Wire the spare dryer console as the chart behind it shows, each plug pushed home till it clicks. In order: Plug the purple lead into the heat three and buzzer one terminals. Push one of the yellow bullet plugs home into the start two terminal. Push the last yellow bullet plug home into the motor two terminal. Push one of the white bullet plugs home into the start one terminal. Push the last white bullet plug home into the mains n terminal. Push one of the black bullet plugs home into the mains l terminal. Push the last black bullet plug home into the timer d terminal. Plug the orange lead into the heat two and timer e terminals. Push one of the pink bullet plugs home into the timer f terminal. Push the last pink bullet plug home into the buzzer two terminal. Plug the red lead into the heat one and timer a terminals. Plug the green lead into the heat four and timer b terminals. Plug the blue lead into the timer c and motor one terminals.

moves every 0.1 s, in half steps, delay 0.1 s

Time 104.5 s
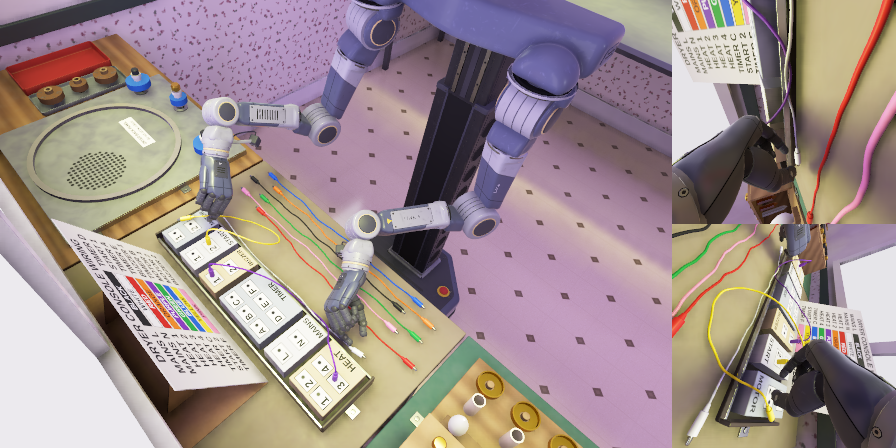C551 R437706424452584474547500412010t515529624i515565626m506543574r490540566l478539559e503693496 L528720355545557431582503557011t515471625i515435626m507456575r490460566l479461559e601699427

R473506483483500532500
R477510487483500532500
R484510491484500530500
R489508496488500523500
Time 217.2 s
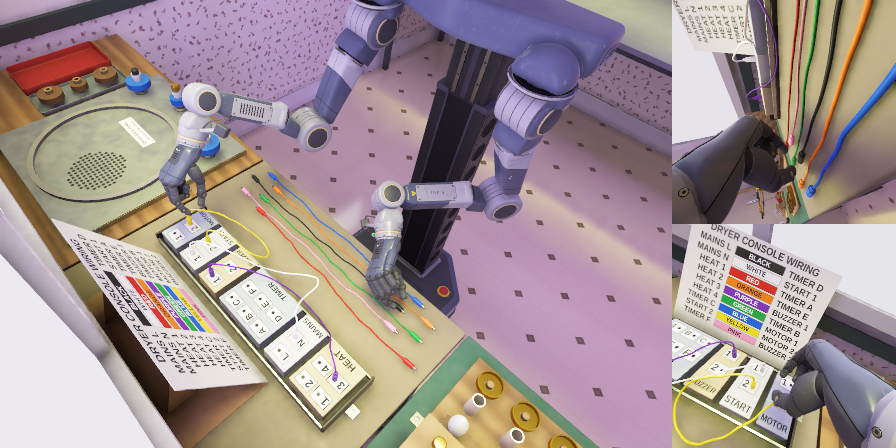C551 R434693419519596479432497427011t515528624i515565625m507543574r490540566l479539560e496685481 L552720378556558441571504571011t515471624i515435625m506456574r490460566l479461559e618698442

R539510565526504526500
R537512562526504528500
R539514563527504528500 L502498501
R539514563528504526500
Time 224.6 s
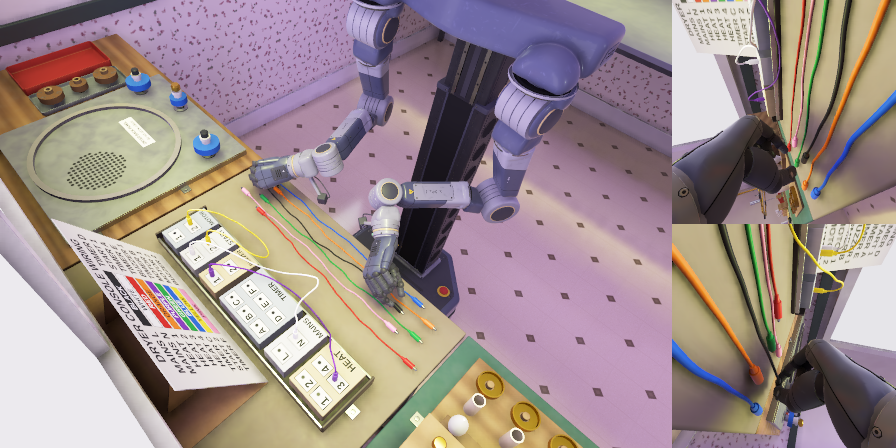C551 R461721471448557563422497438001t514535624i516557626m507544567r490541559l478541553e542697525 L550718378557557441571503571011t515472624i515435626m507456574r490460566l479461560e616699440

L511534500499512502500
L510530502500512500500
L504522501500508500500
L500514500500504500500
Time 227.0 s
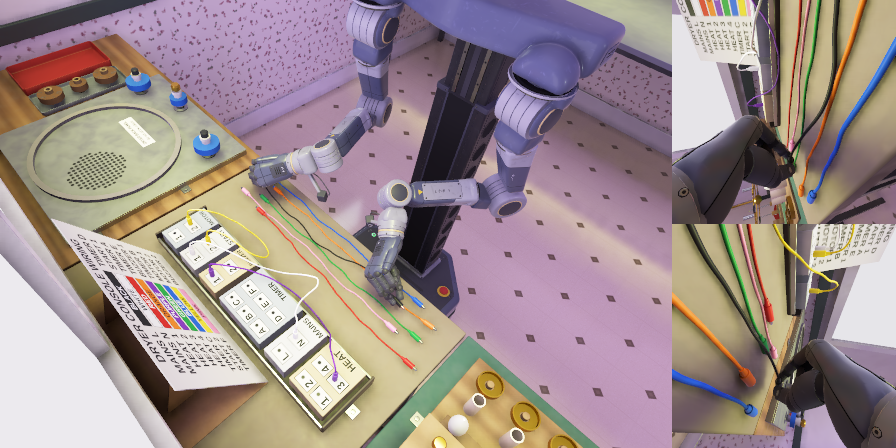C551 R461718469450562561421497439000t515535624i516557626m507544566r490542559l478541553e541697524 L550719378548562439577504564001t514467625i516446626m507456567r491459559l479460554e621697444

R510428448472502478500 L475438481528500522500
R510430442472502478500 L472436478527502524500
R512438434472502478500 L467440476530502523500
R515448426472504478500 L462446472530500523500
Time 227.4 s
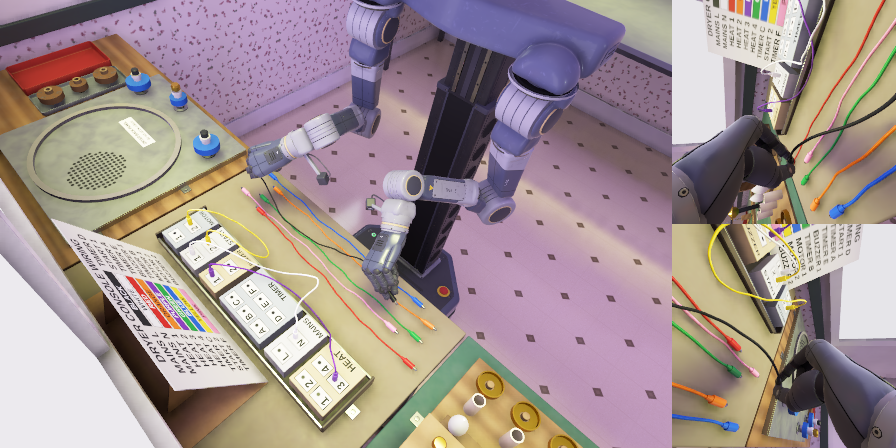C551 R463704458463581546420497440000t515536624i516557626m507544565r490542558l478541552e531699511 L544706375536581453577503564001t514467625i516447626m507456565r490458558l479459553e611699438

R516460422472504478500 L456456470528500522500
R516472418472502478500 L452464468528502522500
R516480416470504477500 L450470465527502524500
R517486414470504479500 L446476463529500525500
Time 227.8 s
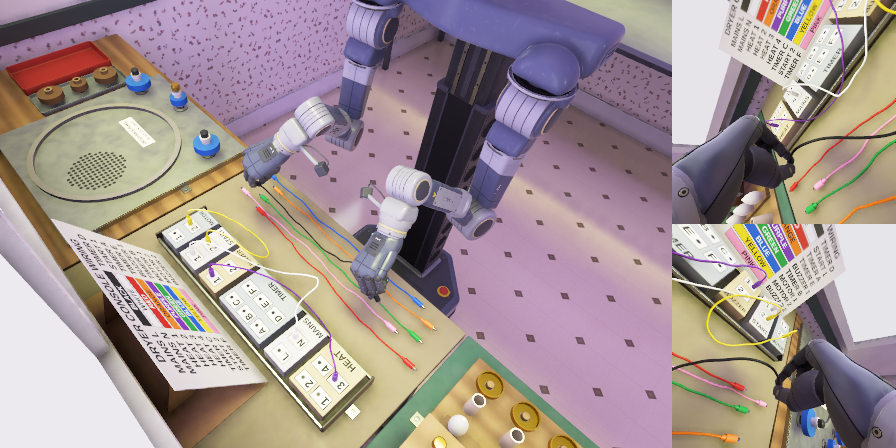C551 R467696439479594528418499443000t515536624i516557626m507544565r490542558l478541552e519697496 L534697368521594473577501564001t514467625i516447626m507456565r490458558l478459553e596698424

R516488416470504479500 L446482463530500523500t502488497i502510497
R515488415470502479500t500508498i502491497m500500499r500500499l501501500 L446484463528500522500t502487496i502511496m500499499r500499499l500499499
R515488413469502481500t500507498 L444486462527500524500t502486496i502512496m500499498
R516488416469504481500t500508498 L445486461527500524500t503484495i502514495
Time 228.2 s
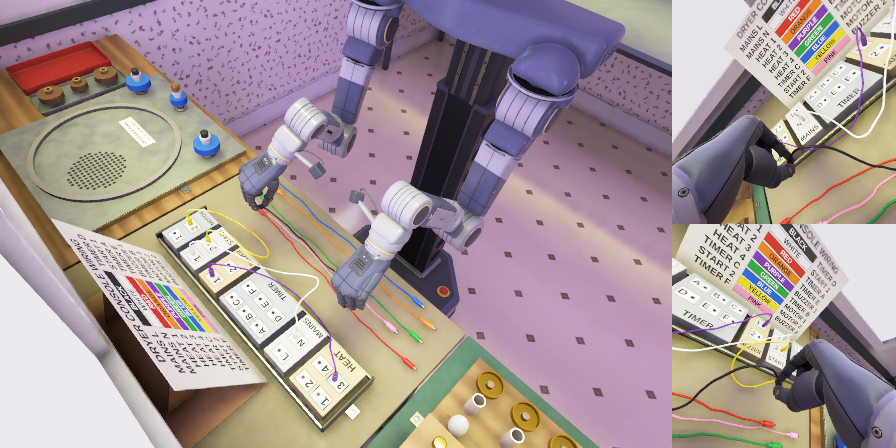C551 R471693419495600506417500445000t515536624i516557626m507544565r490542558l478541552e514694485 L521693361505600495577500564001t514467625i517447626m507456565r490458557l478459552e585693412

R516488416470504479500t501510497i501490497m500501499r500501499l500500499 L447486461527500524500t503483495i503516494r500499499l500500499
R516488416470504479500t501512496i501488496 L446488463527500524500t503482494i503518493
R516488416469504481500t501510497i501490497m500501499r500501499 L444488462528500522500t503481494i502519493
R516490416469504481500t502512496i502488496m500500499 L444490462528500522500
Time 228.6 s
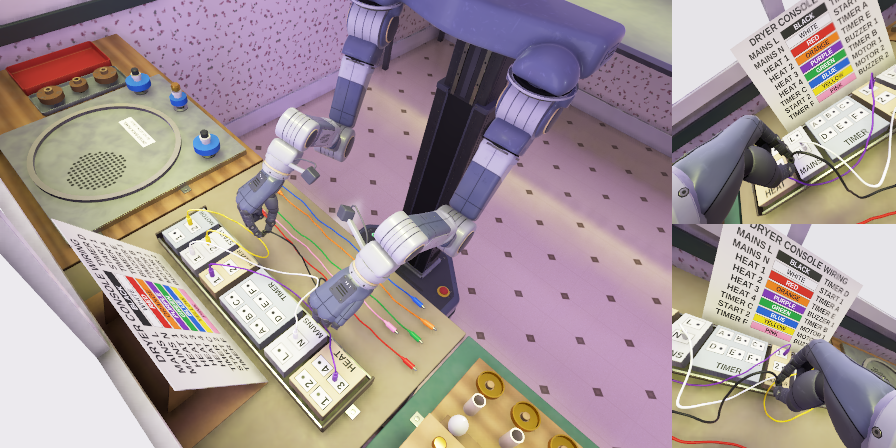C551 R475691398511598483415501448000t514536624i516557626m507545564r490543557l478541552e513690478 L507690352487598517577499564000t513466625i522447626m507455563r490457556l478458551e577687404

R516490416469504481500t502513496i502487495 L446494463527500524500t508483494i497518492
R516494416470504484500t502514495i502485494 L448502464527498524500
R515508420474504485500t502516494i502484493 L454524469524498520500i503518493
R515526426478502489500i503484494 L466546478517500516500
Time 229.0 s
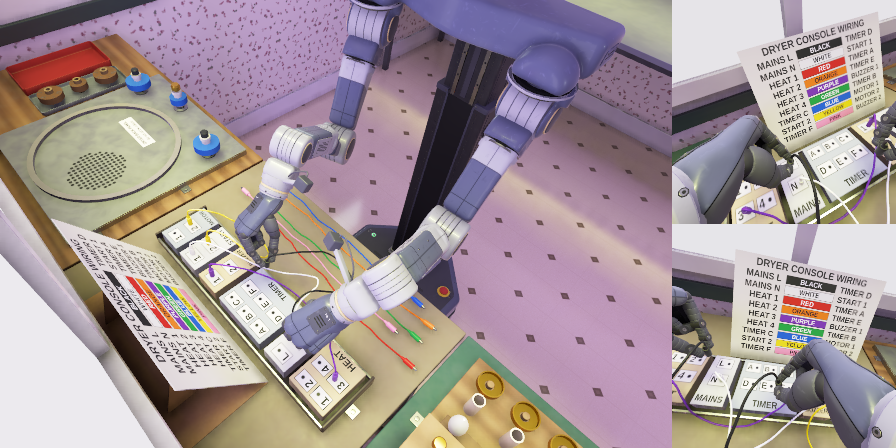C551 R479689378524589461413502450000t514536624i516556626m507545563r490543556l478541551e513687472 L494689344471588538577498563000t512466625i516448626m507455563r490457556l478458551e571679396

R510548452485502494500 L483558489510500508500t501486495
R506564479 L494558498503498503500t500485495i499513494
R501564496 L501550503
R499550502t503510497i501488496r500500499 L500538504
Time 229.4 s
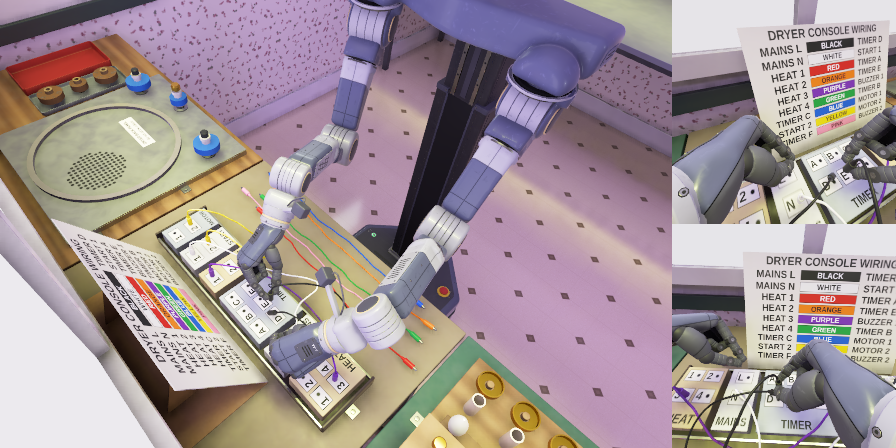C551 R482698365529583452413502451000t514536624i517557626m507545563r490543556l478541551e515688472 L488700341465581546577497563000t515461623i521453625m507455563r490457556l478458551e570677395

R500534504t502506498i500492497 L501526503t503485495
R499520504r499500500 L501514503t503485495
Rt502507498m500500501r500500501 Lt502493498i500506498m500499498r500499498l500499498
Ri501493498 L501500503t501497499i500501499m500500499r500500499l501500500
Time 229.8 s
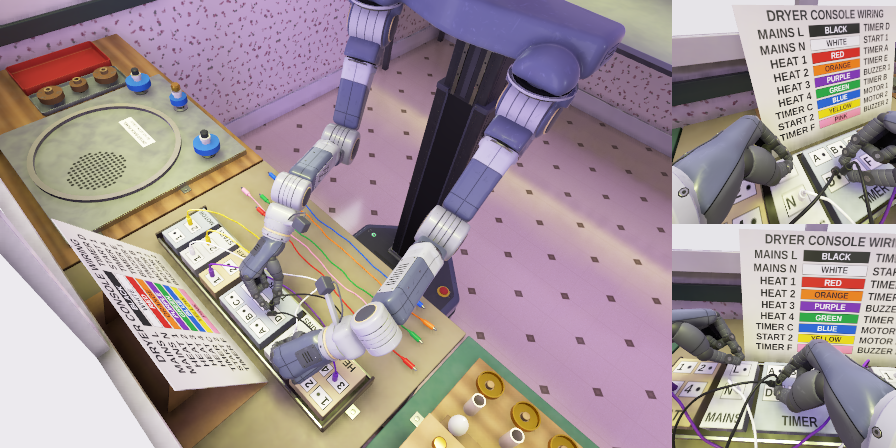C551 R481707365528583452413501451001t514535624i516557626m507545563r490543556l478541551e516689474 L488707341464581546577498564000t514461624i518452625m507455563r490457556l478458551e571679396

R501498503 Lm500501502r500501502l501501502
Li501500500m500501504r500502504l501502504
Li501500500m500501505r500502504
Ll500501502
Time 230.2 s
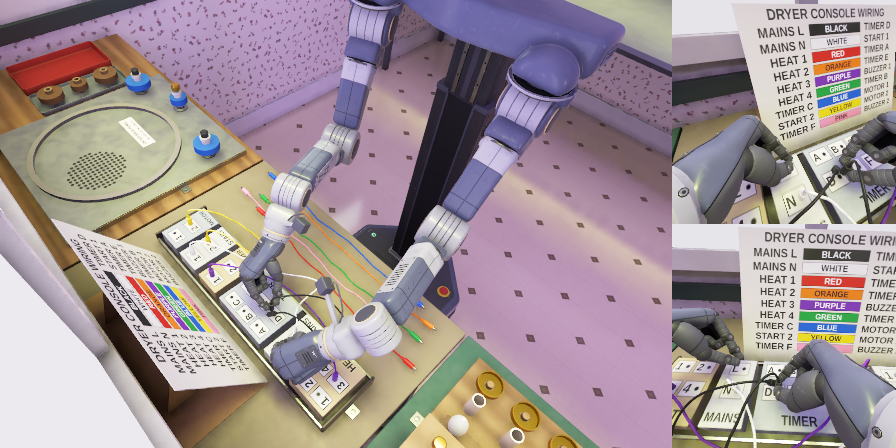C551 R481707365528583452413501451001t515535624i516557626m507545564r490543557l478541551e516689474 L488707341464581546577498564000t513463624i518452624m507456564r490458557l478459552e571679397

Lt501496499
Lm500500501r500500501
Ll501500501
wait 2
L500496504
hold
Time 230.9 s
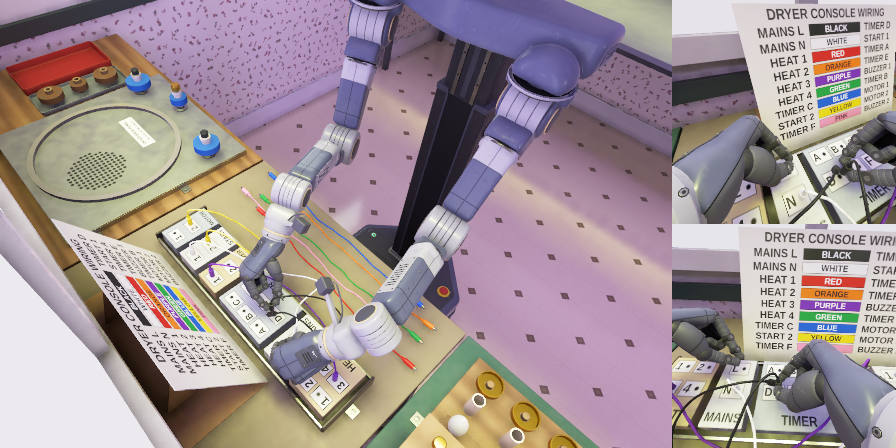C551 R481707365528583452413501451001t515535624i516557626m507545564r490543557l478541551e516689474 L488707341464582546577498564000t514463624i518452625m507456568r490459560l479460555e571679397

hold
hold
L504488500t501498499i500498501m500500501r500500501
L509474495t501503500i500491502m500500503r500500502l500500502
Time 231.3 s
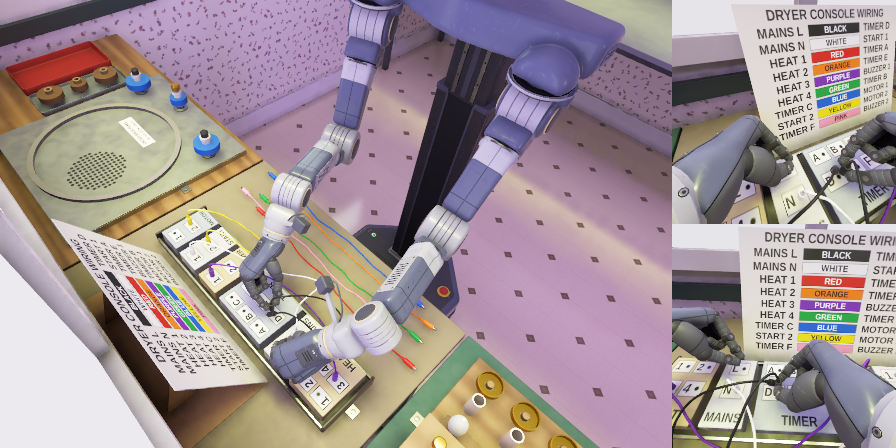C551 R481707365528583452413501451001t515535624i516557626m507545564r490543557l478541551e516689474 L488706341465581546577498564000t514463624i518452625m507456568r490459560l479460555e571679397

L516452491496500499500t501509500i499484502m500500505r500501505
L525436491493500495500t500511500i498482501m499500505
R501494503 L543440500486498488500t500508500i497487499r500501503l500500502
R499486502 L561456514477496482500t500503500i498494499m500500502r500500502
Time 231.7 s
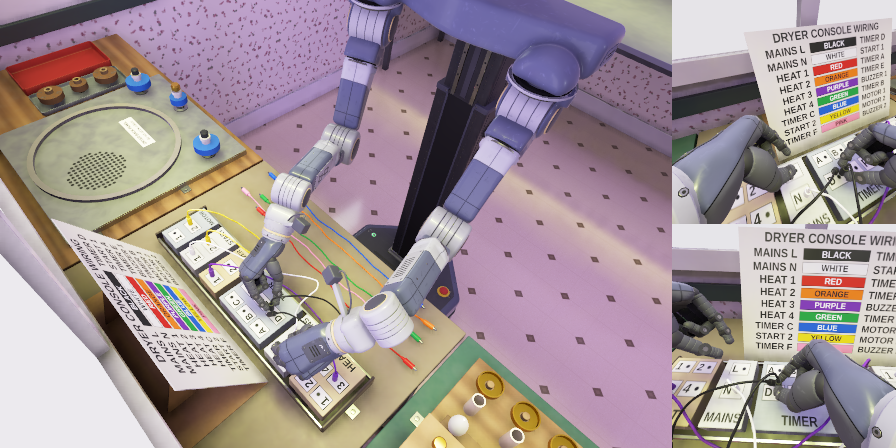C551 R481707365528583452413501451001t515535624i516557626m507545564r490543557l478541551e516689474 L493695339467584542577498564010t514471624i517437627m506456573r490460565l479460557e571678395

R499476504500498500500 L571478528472496478500r500500501l500500502
R499468504500496500500 L574496536473496476500i499500500
R496464499498492499500 L573506538474496474500t500499500
R499464493498490499500 L573508538472496474500
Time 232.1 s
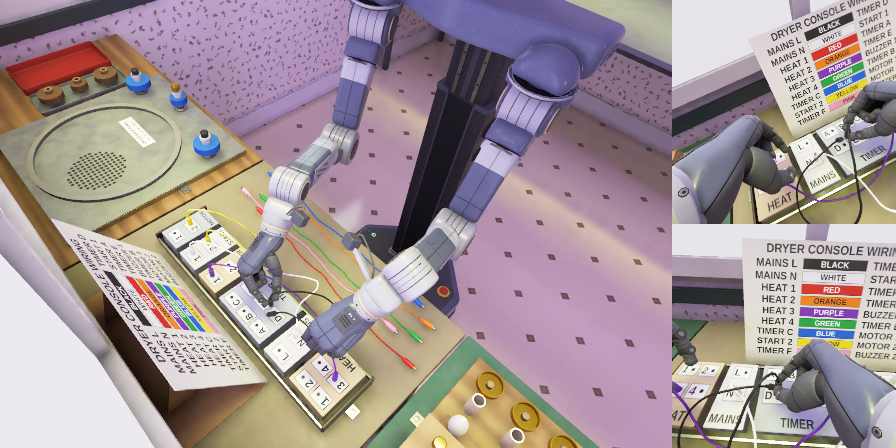C551 R481701365529583452414501449001t515535624i516557626m507545564r490543557l478541551e516688473 L509692344480596522574500567013t515473624i515434626m507456574r490460566l478460559e577685400

R502472484500490500500 L573508538472496474500l501501501
R506480474500488500500 L576508537472496474500
R508490469498488499500 L576510537472496474500
R509496467498490499500 L573510538472496474500
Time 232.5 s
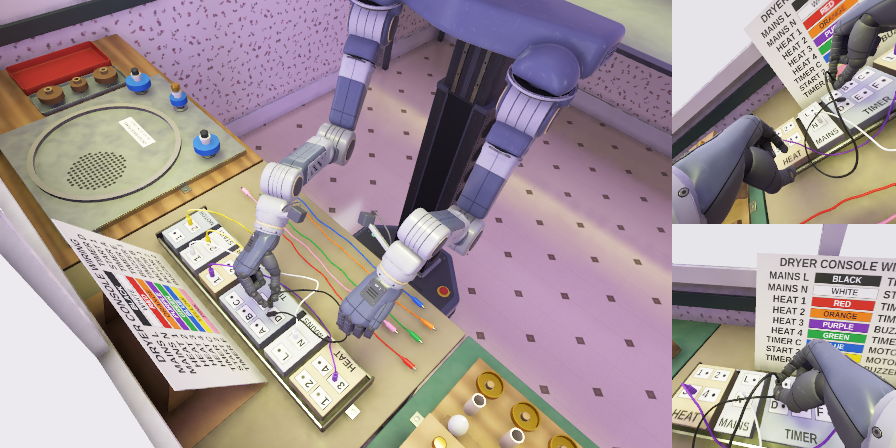C551 R482696361534582454419501442001t515535624i516557626m507545564r490543557l478541551e513685468 L526694351499600500571501570012t515472624i515434626m507456574r490460566l479461560e586692409

R509498467498490499500 L573510538474496472500
R509496467498488499500 L573510538474496472500
R511498468498488499500 L573510538473496472500
R512500466497488501500 L574512536473494472500
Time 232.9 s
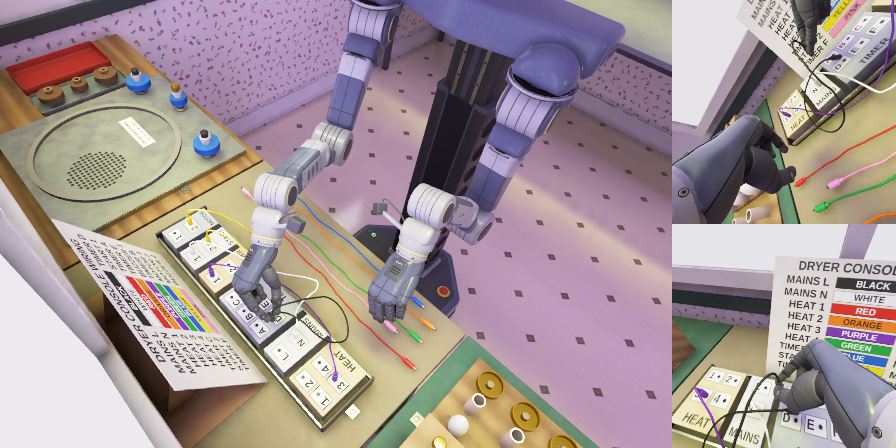C551 R484696353538582457424501435001t515535624i516557626m507545564r490543557l478541551e511680463 L544696358519596479569502572012t515472624i515434626m507456574r490460566l479461560e595698421

R511504468498490499500 L572516535474494472500
R508508469498490499500t500509497i501491497l501500501 L570522535474494472500
R505518476498490499500t500508498i501492498 L561540531475494471500
R505526487498490499500i502491497 L550556526475494471500
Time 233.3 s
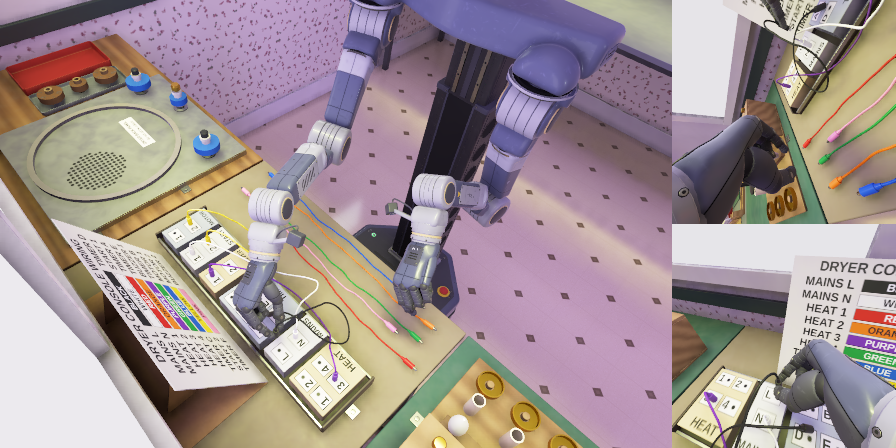C551 R486698345542581459430501428000t514536624i516557626m507545564r490543557l478541552e509675458 L560700365539584462566503575012t514472624i515434626m507456574r490460566l479461560e609699437

R502530494498490499500t501507498i501492498 L534566518474494472500
R500528500498492499500 L519568512474494472500
R501524503t502508498 L510558508478494474500
R501520503 L507544505484496481500
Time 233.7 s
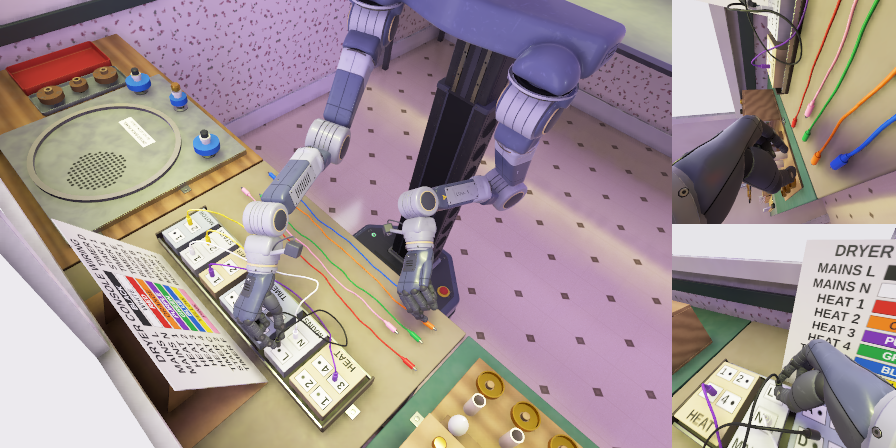C551 R487704344546580462435501424001t514535624i516557626m507545564r490543557l479541552e508673456 L567714368558565450563503577012t514472624i515434626m507456574r490460566l479461560e621696449

R501512503 L506528502489498489500
R501504503 L503516503
L503508503
R501500503
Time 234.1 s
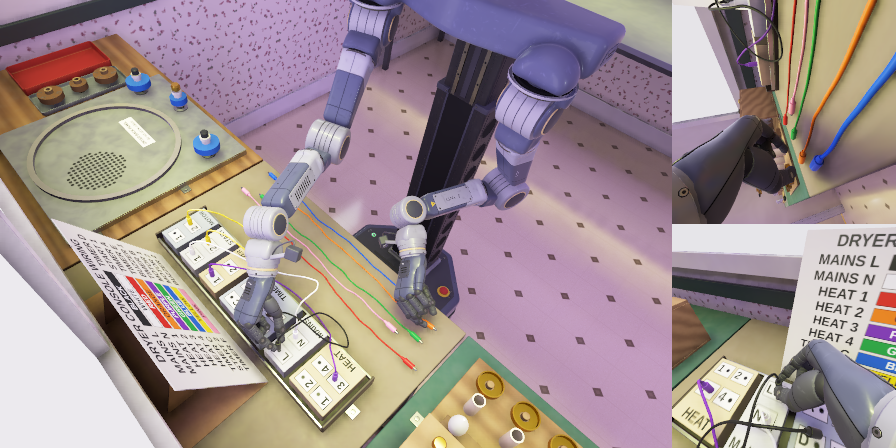C551 R487707344545580462435500424001t514535624i516557626m507545564r490543557l479541552e508673457 L568720368563557447562504578012t514472624i515434626m507456574r490460566l479461560e623696450

hold
R501498503
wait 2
R500500504
R500500504499500497500
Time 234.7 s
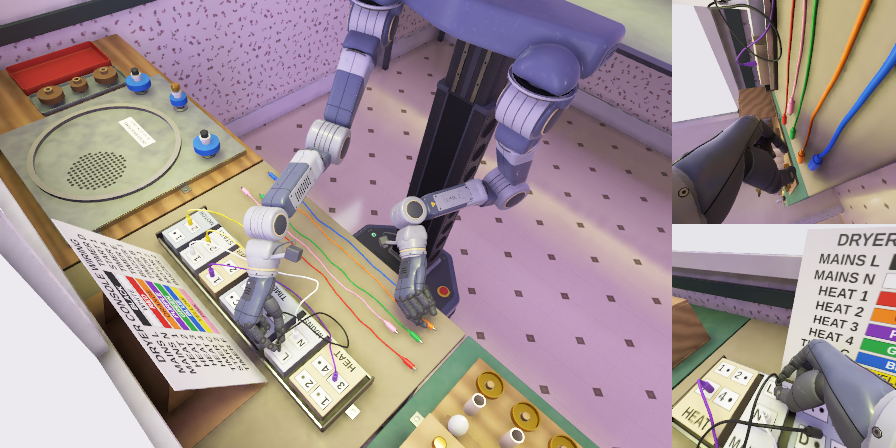C551 R487707344545580462435500424001t514535624i516557626m507545564r490543557l479541552e508673457 L569720368563557447562504578012t514472624i515434626m507456574r490460566l479461560e623696450

R501502503
R501504503
R501506503
R501506503
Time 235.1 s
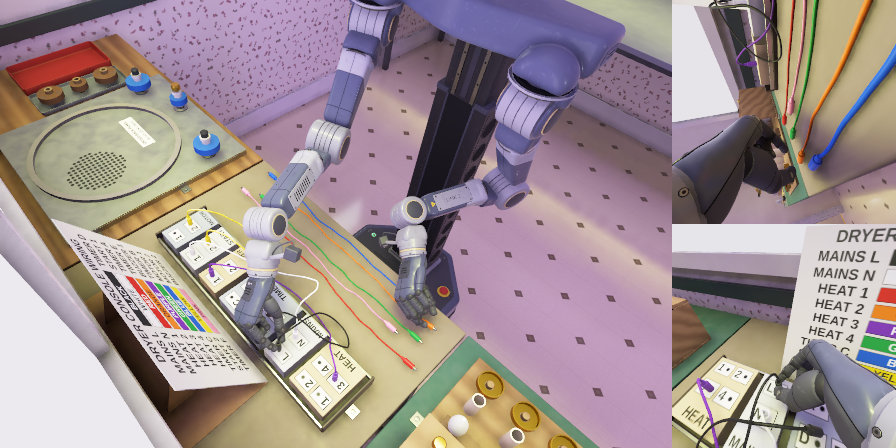C551 R487708344546580461435501424001t514535624i516557626m507545564r490543557l479541552e508674457 L569720368563557447562504578012t514472624i515434626m507456574r490460566l479461560e623696450

R501506503
R501506503
R501508503
R503512503t501509497i501491497
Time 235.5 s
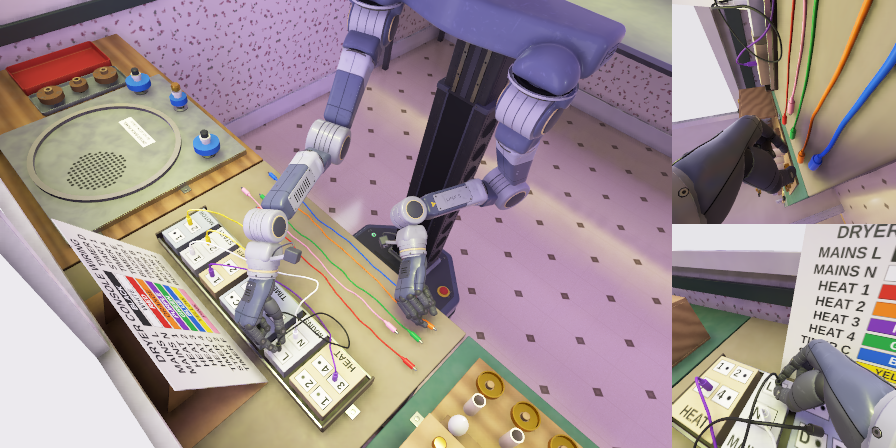C551 R487709344546580461435501424001t515535624i516557626m507545564r490543557l479541552e508674457 L569720368563557447562504578012t514472624i515434626m507456574r490460566l479461560e623696450

R503514503t501511496i502489496l500500499
R503514503t500512496i502487495m500500499r500500499
Rt500514495i502486494
Rt500515495i503485494
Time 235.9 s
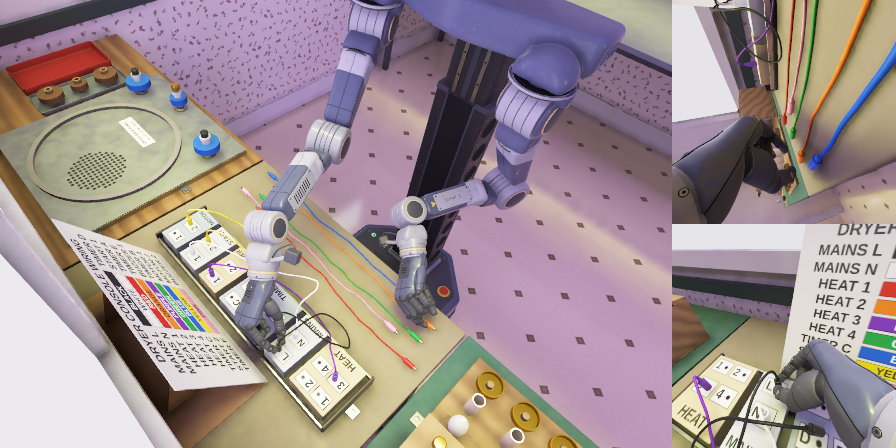C551 R487710344546579461435500424000t516536624i516556626m507545564r490543557l478541551e509674457 L569720368563557447562504578012t514472624i515434626m507456574r490460566l479461560e623696450

Rt500516494i503484494
hold
Rt500515495
R502510505
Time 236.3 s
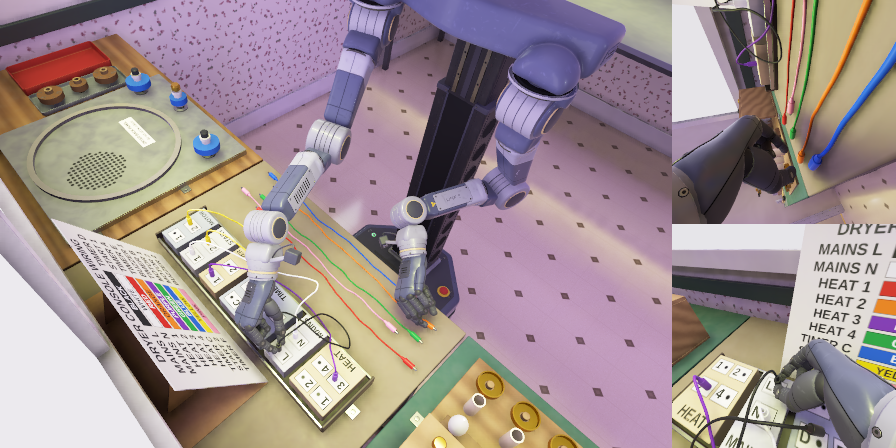C551 R487710344546579461435500424000t516537624i517557626m507545563r490543556l478541551e509674457 L569720368563557447562504578012t514472624i515434626m507456574r490460566l479461560e623696450

R502512505
R504512506
R504512506
hold
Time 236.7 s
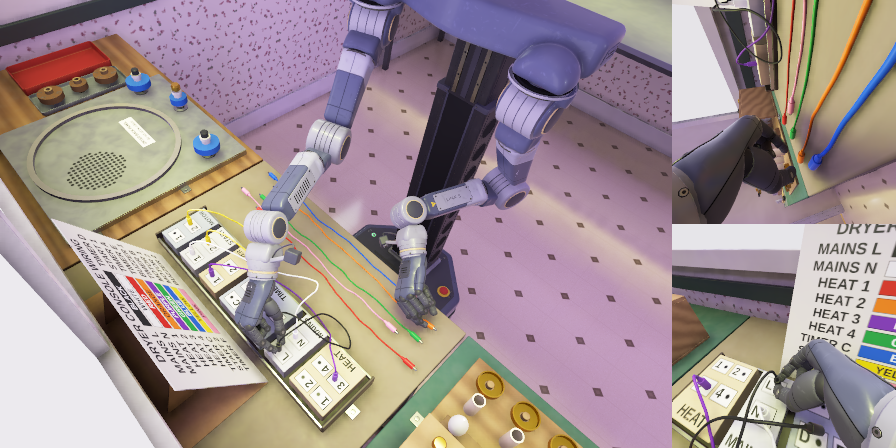C551 R487711344546579461435500424000t516537624i517556626m507545563r490543556l478541551e509674457 L569720368563557447562504578012t514472624i515434626m507456574r490460566l479461560e623696450

hold
R502508505t500508497i501492497
R502506505t500499500i500499500
R503504503t500498500i500501500
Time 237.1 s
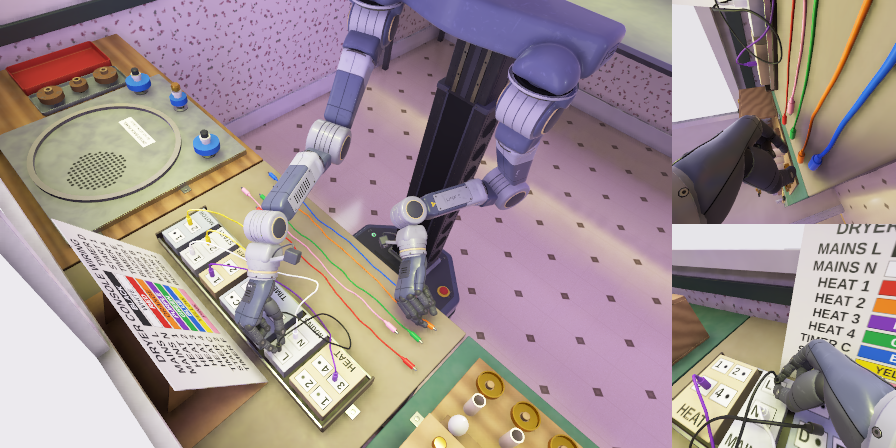C551 R486711344546579461435500424000t516536624i517557626m507545563r490543556l478541551e509674458 L569720368563557447562504578012t514472624i515434626m507456574r490460566l479461560e623696450

R503500503t500497500i500503500
R504492501t500496500i500504500
R504486501t500495500i499507499m500500502r500499502l500499501 L501498503
R502480501t500498500i499504499m500501504r500498504l501497503
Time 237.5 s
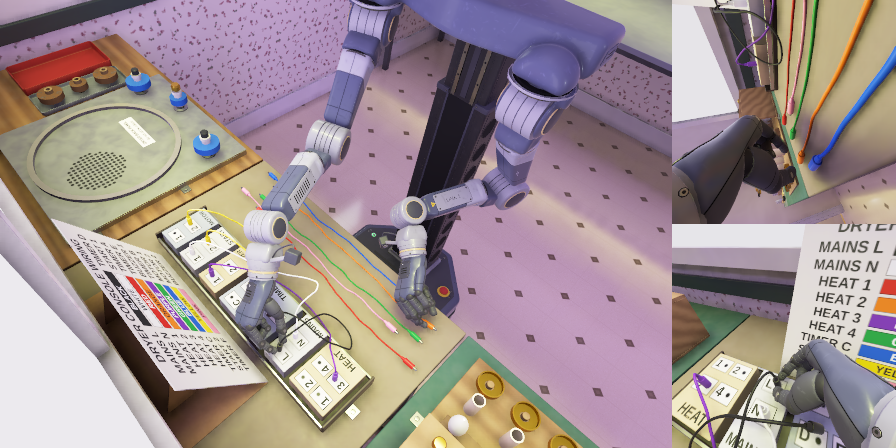C551 R487710344547580462435501424005t515533624i517560626m507545563r490543556l478541551e509674458 L569720368563557447562504578012t514472624i515434626m507456574r490460566l479461560e623696450

R502478501t500499501m500500505r500499503l500498505
R502480501i499500500m500497506r500499507
R502486501m499497505r500499505l500500502
Rm499499505r500499505l500501503
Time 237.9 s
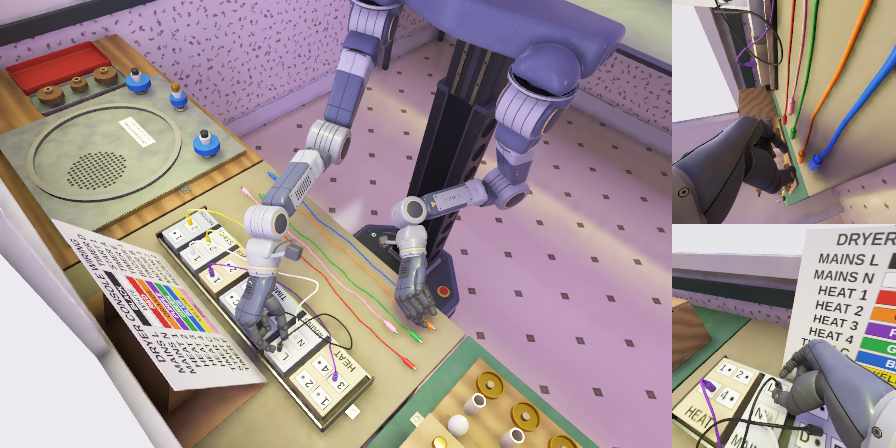C551 R487706344546580461435501424008t515531625i515564625m507543569r490541562l478539556e509674457 L569720368563557447562504578012t514472624i515434626m507456574r490460566l479461560e623696450

Rl501500504
R501498503m500500502l500501503
Rm500501502l500500502
Rt499505500i500496500
R504500501t500506500i501495500
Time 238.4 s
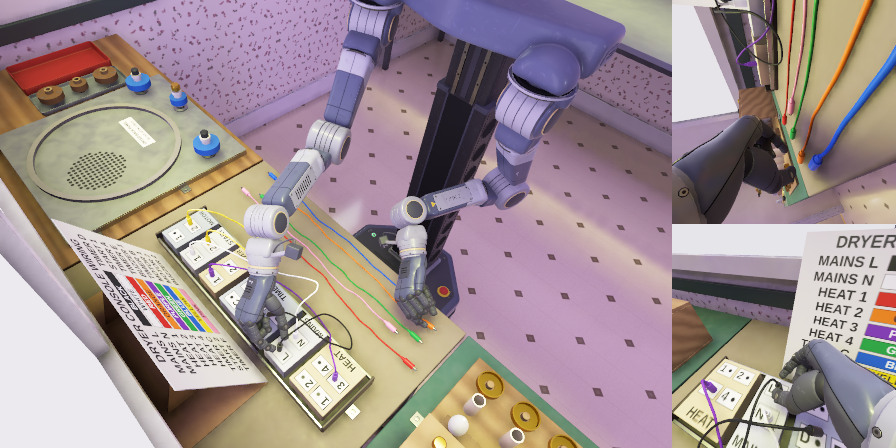C551 R487706344546580461435501424007t515531625i515563625m506543573r490540566l478540559e509674457 L569720368563557447562504578012t514472624i515434626m507456574r490460566l479461560e623696450

R506500500t500506500l501500500
Rt500506499i501495500
Rt500506499i500495500
Ri500495500
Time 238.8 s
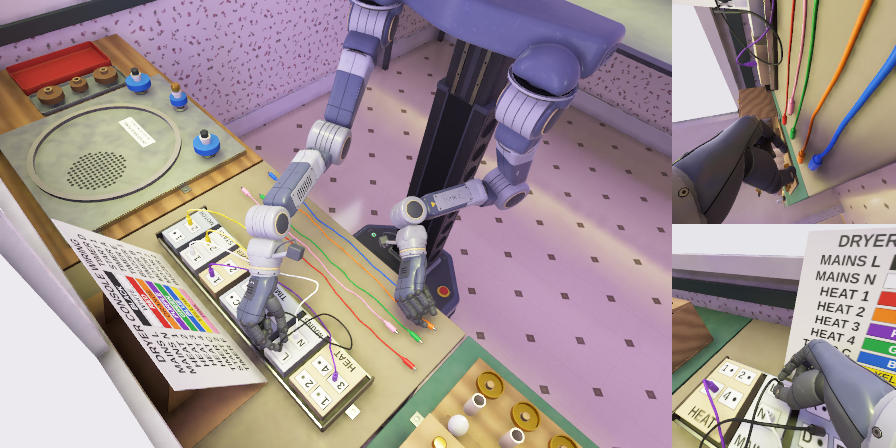C551 R488706344546580461435501424000t515537625i516558625m506544574r490540566l479539560e509674457 L569720368563558447562504578012t514472624i515434626m507456574r490460566l479461560e623696450

R501500503t500501499i500498499
Rt500507498i501493498m500500499r500500499l500500499
Rt501512496i502488496m500500497r500500497l500500497
Rt501514496i502487496
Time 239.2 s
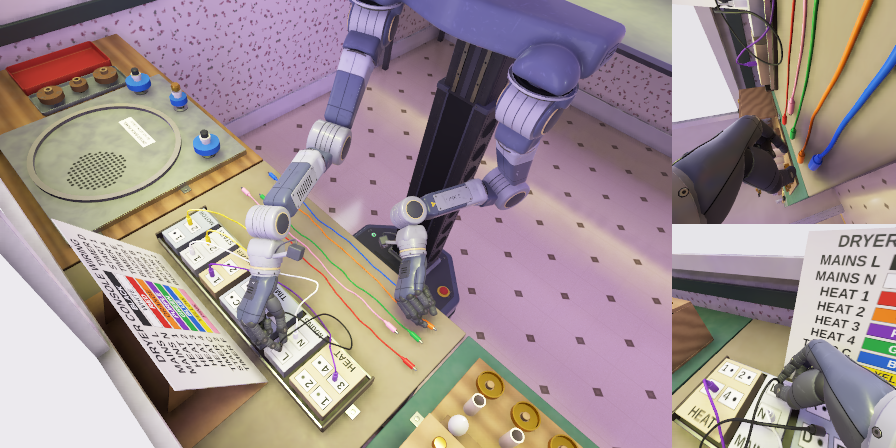C551 R488706344546580461435501424000t515538624i516556626m506544574r490540565l479539559e509674457 L569720368563557447562504578012t514472624i515434626m507456574r490460566l479461560e623696450

Rm500500497r500500497
Rm500500497r500500497l501500498
Rm500500497l501501498
R499502502i502487495m500500497r500500497l501501498
R497502503m500500497r500500497l500500498
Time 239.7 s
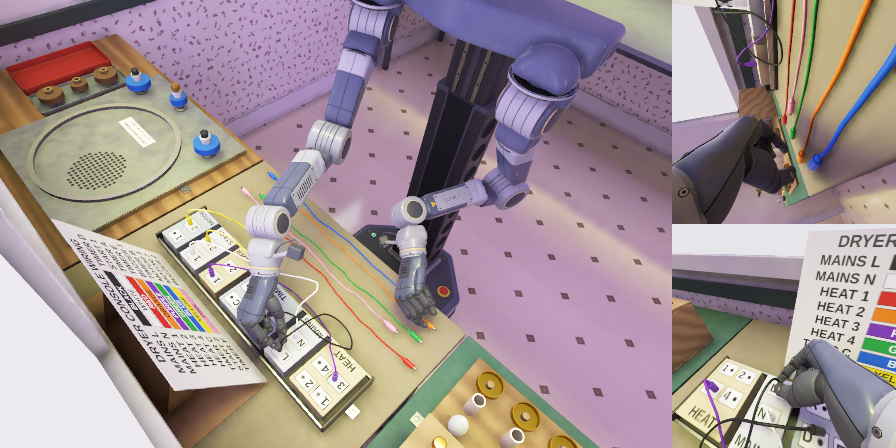C551 R488706344546580461435501424000t515539625i516556626m506544569r490540561l479540556e509674457 L569720368563557447562504578012t514472624i515434626m507456574r490460566l479461560e623696450

R494504504
R496510505m500500497r500501498l500500498
R500516504
R502522505
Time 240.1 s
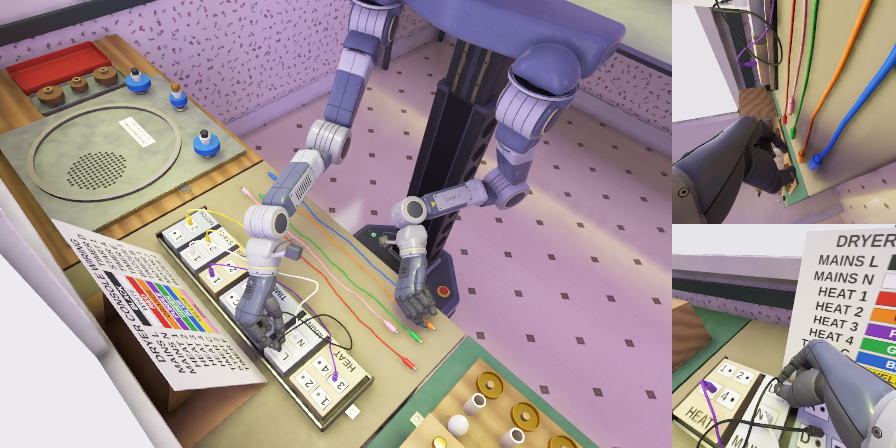C551 R487706344546580461435500424000t516539625i516555626m506544566r491540558l479540553e509674457 L569720368563557447562504578012t514472624i515434626m507456574r490460566l479461560e623696450

R504528506m500501497r499501499l500501499
R506532507
R506534507
Rr500501499l500501499
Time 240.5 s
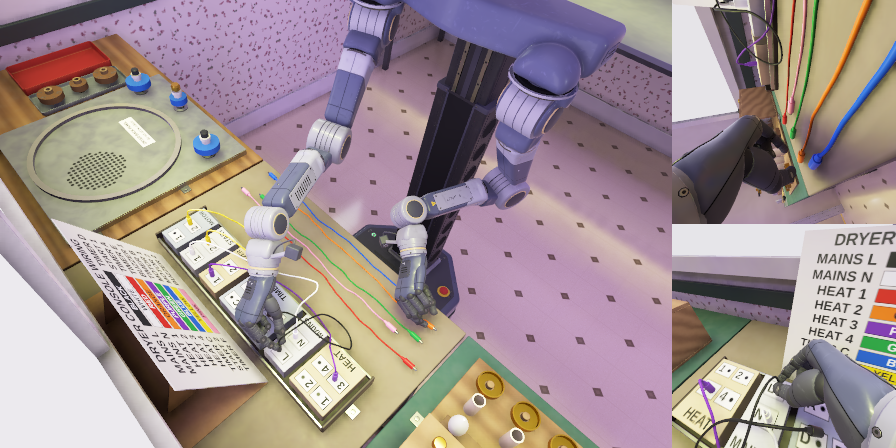C551 R487707344546579459435499424000t517539625i516555626m506545563r490542557l479541552e509674457 L569720368563557447562504578012t514472624i515434626m507456574r490460566l479461560e623696450

R506526507
hold
hold
R504516506503500499500t499512496i502490496m500500501
R503508503t498503498i500498498m500499505r500498502l500500502
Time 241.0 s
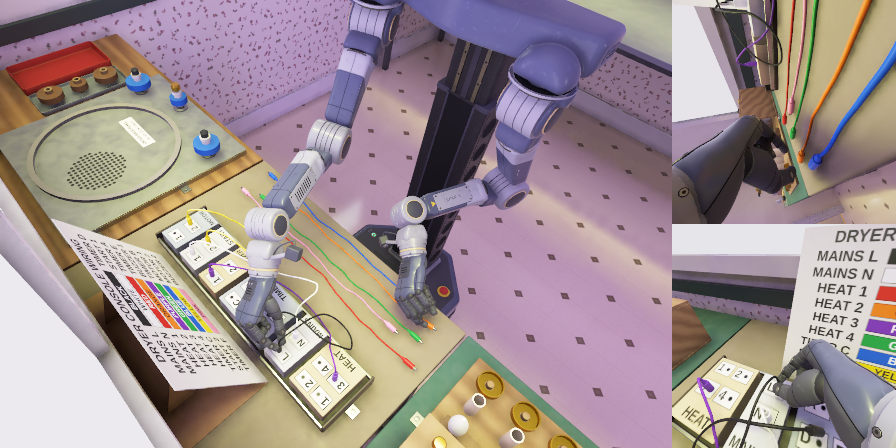C551 R487708344546579459435499424000t517539625i516555625m506545563r490542556l478542551e509674458 L569720368563557447562504578012t514472624i515434626m507456574r490460566l479461560e623696450

R501502503500500500500t498494499i499506499m500498508r500499505l501497505
R501500503t498490499i499509500m500499509r500498509l501498504
R501498503t498490500i499510501m500500503l500499503
R499494502m500500502l500500502
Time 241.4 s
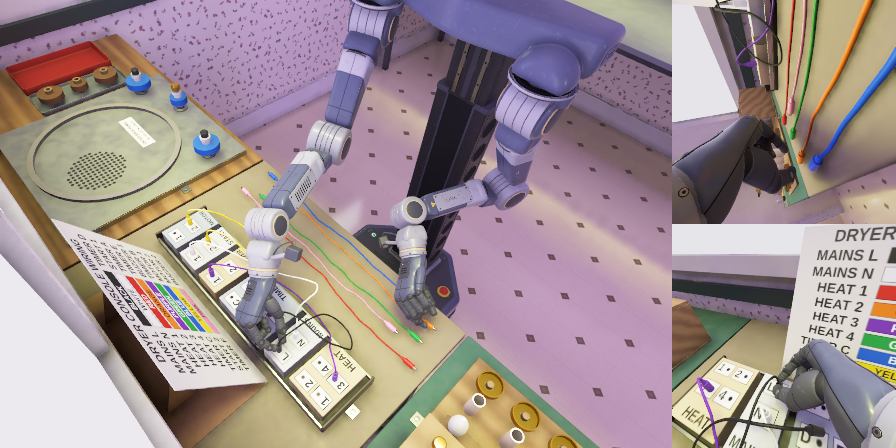C551 R487709344546579459435499424002t516534624i516559625m506544570r490541561l479540555e509675458 L568720368563558447562504578012t514472624i515434626m507456574r490460566l479461560e623696450

R499490504t499498500i499502500m500500502r500500502
R495486507m500500502l500500502
R491482512t500501500i500499500m500500502l500500502
R488476514
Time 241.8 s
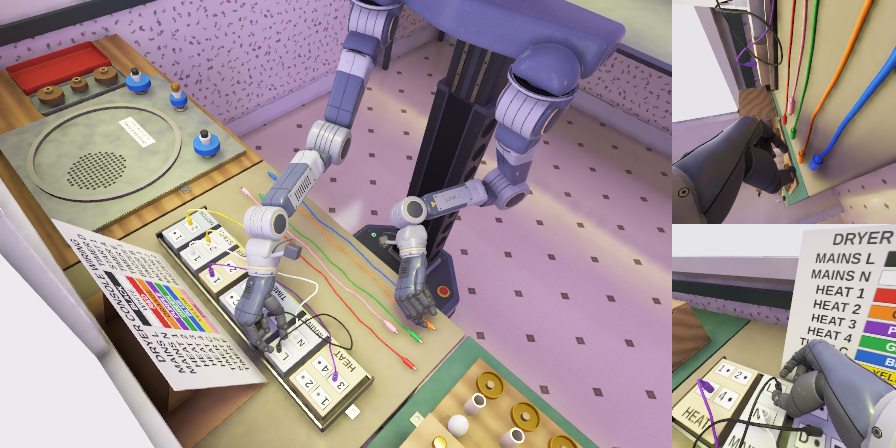C551 R486707345546579459435499424011t515528624i515565625m506544573r490540566l478540557e509675458 L569720368563558447562504578012t514472624i515434626m507456574r490460566l479461560e623696450

R487474516504496506500
R485474520510492513500
R487474523515490517500l501499501
R490478526517488522500
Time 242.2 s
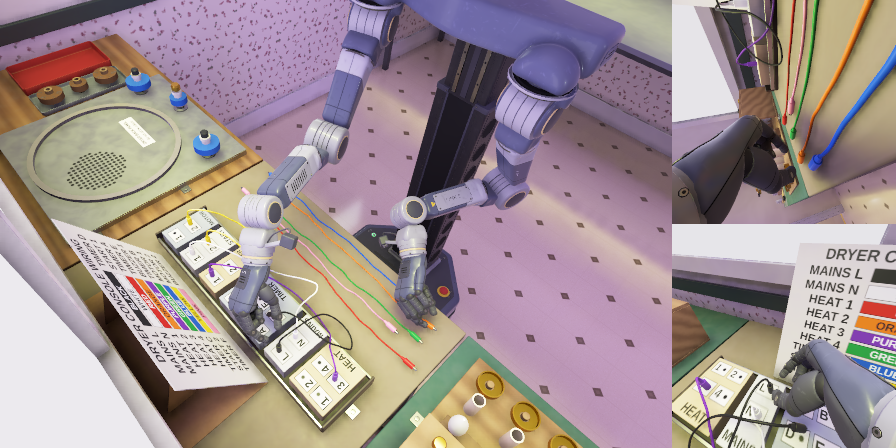C551 R483702348544582464437499422010t515529624i515565626m506544574r490540566l478540559e507675459 L569720368563557447562504578012t514472624i515434626m507456574r490460566l479461560e623696450

R493484527518486525500
R494490530518486525500
R496492533517486526500
R496494533517486526500
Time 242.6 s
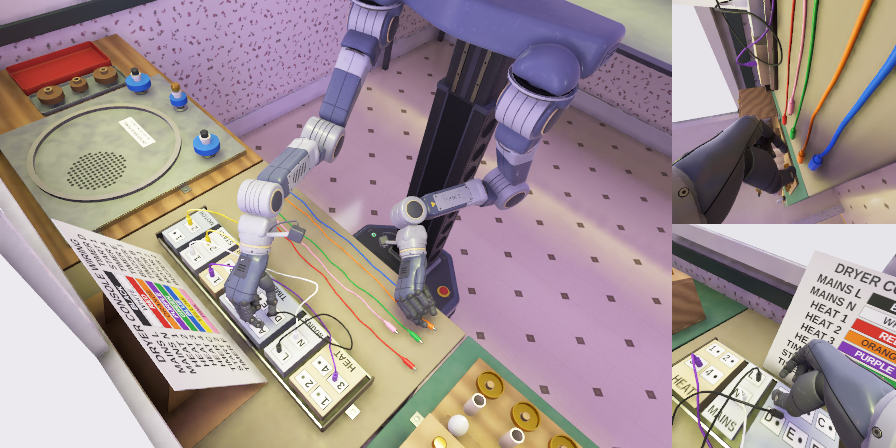C551 R481699354531593479445499417010t515529624i515565626m506544574r490540566l479539560e505673458 L569720368563557447562504578012t514472624i515434626m507456574r490460566l479461560e623696450

R499502530515486527500
R501512524515486527500
R504522517515486527500
R507524509513486527500
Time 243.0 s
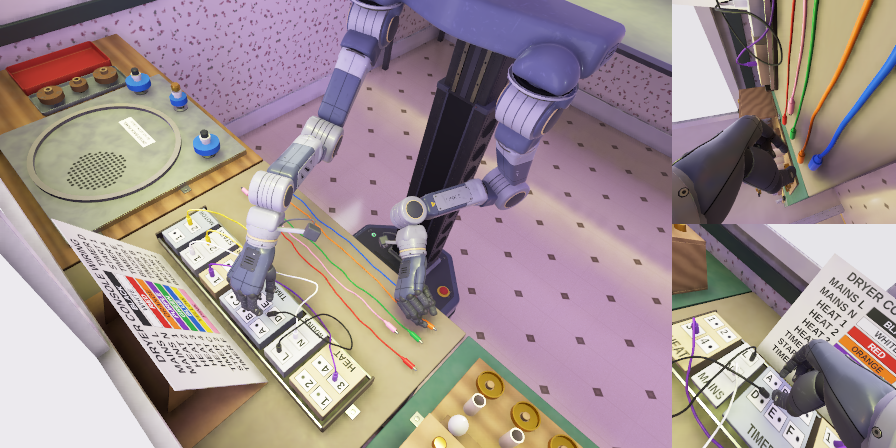C551 R479700361511599493454499411010t515529624i515565626m506544574r490540566l479539560e504674460 L569720368563557447562504578012t514472624i515434626m507456574r490460566l479461560e623696450

R507522503511486526500
R508518501510488523500
R506512502507492516500
R502506501
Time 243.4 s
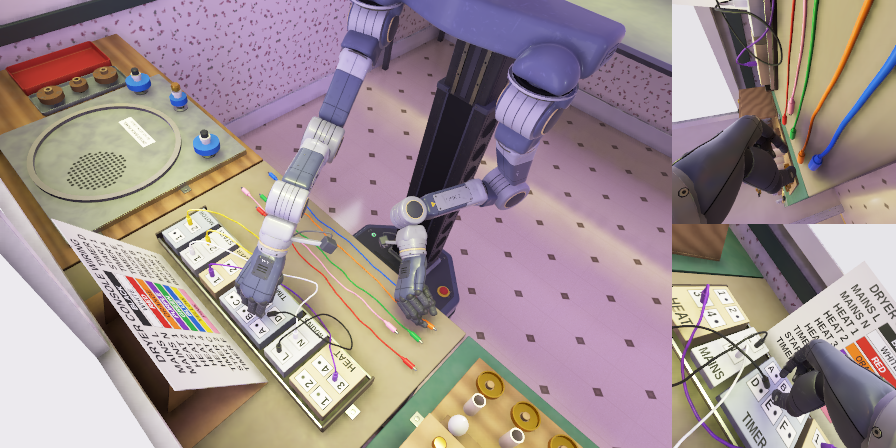C551 R480705362492600503464500407010t515529624i515565626m506544574r490540566l479539560e505675460 L569720368563557447562504578012t514472624i515434626m507456574r490460566l479461560e623696450

hold
R501498503
hold
hold
hold
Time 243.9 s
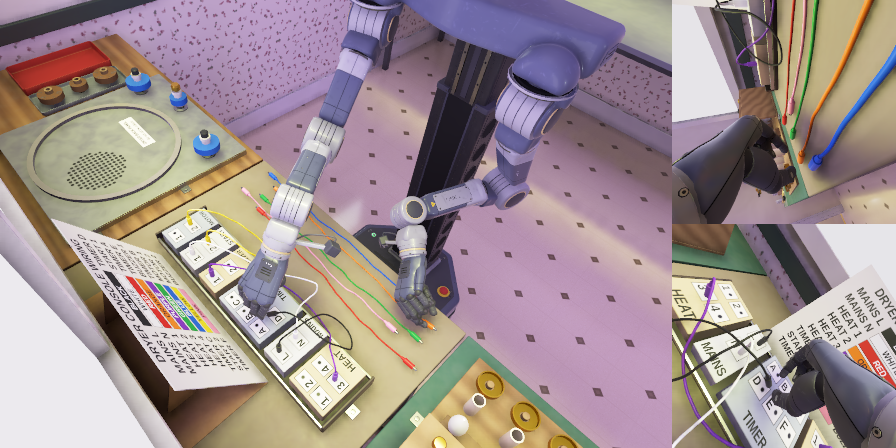C551 R480706362489599504465500406010t515529624i515565626m506544574r490540566l479539560e505675460 L569720368563557447562504578012t514472624i515434626m507456574r490460566l479461560e623696450

R506504500501500503500
R512510498
R514512497
R514512497
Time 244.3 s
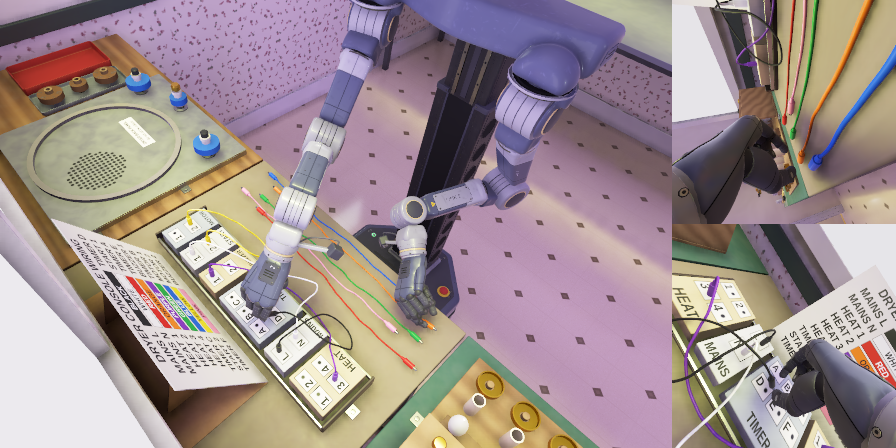C551 R481708362488599504465500406010t515529624i515565626m506544574r490540566l479539560e506675460 L569720368563557447562504578012t514472624i515434626m507456574r490460566l479461560e623696450

R512510498
R506506500
hold
hold
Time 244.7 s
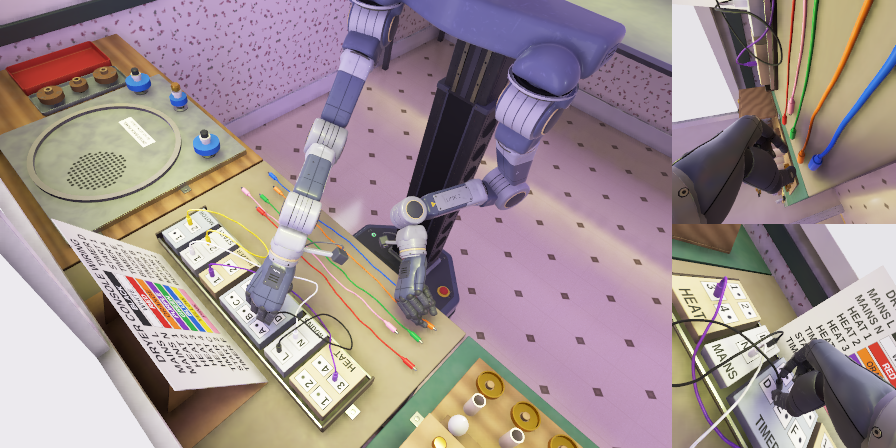C551 R483710361488599504465500406010t515529624i515565626m506544574r490540566l479539560e507675460 L569720368563558447562504578012t514472624i515434626m507456574r490460566l479461560e623696450

Rt500504500i500495500
R502498501
Rt500504500i500494500
Rt500504500i501494500
Rt500504500i501494500
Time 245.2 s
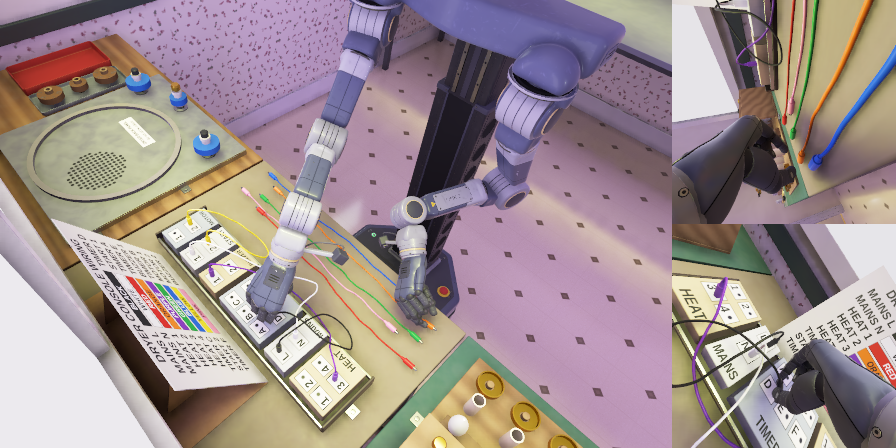C551 R484710361488599504465500406004t515533624i516560626m506544574r490540566l479539560e507675459 L569720368563557447562504578012t514472624i515434626m507456574r490460566l479461560e623696450

Rt500504500i501494500
Rt501504499i501495498
Rt501508497i501491496m500500497r500501498l500500498
Rt502513495i502487494r500500497
